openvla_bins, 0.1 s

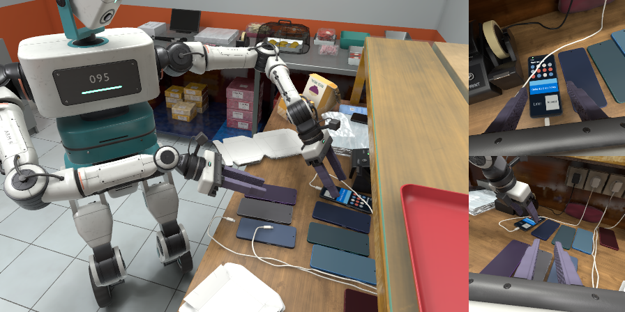R 69 83 857, 93 29 23, 3 58 -82, 30. L 319 89 975, 51 82 24, -47 51 -73, 80. Camera 1452, 1 -82 -58

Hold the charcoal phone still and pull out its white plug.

128 128 128 128 128 128 60 129 129 130 128 128 128 160
